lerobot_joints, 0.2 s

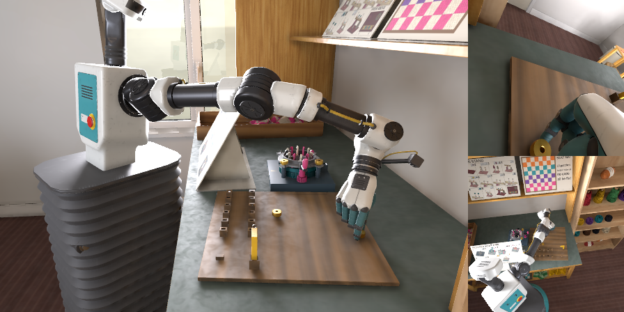R joints -42 107 40 -74 88 -57, 245 -737 26, 1 0 -100, -98 -22 -1, 10, tips 15 30 124, 16 65 125, 7 44 67, -10 40 59, -21 40 53. Torso joints 237. Base. Camera -451 -1039 477, 65 68 -34, 72 -69 -2
{"j1.pos": -42.3, "j2.pos": 107.3, "j3.pos": 40.5, "j4.pos": -73.5, "j5.pos": 87.8, "j6.pos": -56.8, "grip.pos": 10, "thumb_x.pos": 15.1, "thumb_y.pos": 29.5, "thumb_z.pos": 123.8, "index_x.pos": 16.0, "index_y.pos": 65.0, "index_z.pos": 125.0, "middle_x.pos": 6.6, "middle_y.pos": 43.7, "middle_z.pos": 67.0, "ring_x.pos": -9.6, "ring_y.pos": 40.3, "ring_z.pos": 59.5, "little_x.pos": -21.1, "little_y.pos": 39.7, "little_z.pos": 53.5, "t1.pos": 237.0, "forward.pos": 0.0, "left.pos": 0.0, "turn_left.pos": 0.0}

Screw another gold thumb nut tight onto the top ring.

{"j1.pos": -32.8, "j2.pos": 106.1, "j3.pos": 41.9, "j4.pos": -81.2, "j5.pos": 93.1, "j6.pos": -57.0, "grip.pos": 0, "thumb_x.pos": 15.9, "thumb_y.pos": 39.2, "thumb_z.pos": 121.3, "index_x.pos": 17.0, "index_y.pos": 55.8, "index_z.pos": 122.7, "middle_x.pos": 6.6, "middle_y.pos": 43.7, "middle_z.pos": 64.8, "ring_x.pos": -9.6, "ring_y.pos": 41.3, "ring_z.pos": 57.4, "little_x.pos": -21.0, "little_y.pos": 40.5, "little_z.pos": 52.1, "t1.pos": 237.1, "forward.pos": 0.0, "left.pos": 0.0, "turn_left.pos": 0.0}
